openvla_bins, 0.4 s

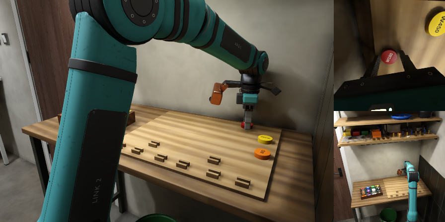R 303 47 811, 2 95 31, -28 30 -91, 55. Camera 331, -2 -95 -31

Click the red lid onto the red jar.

128 128 128 128 128 128 13
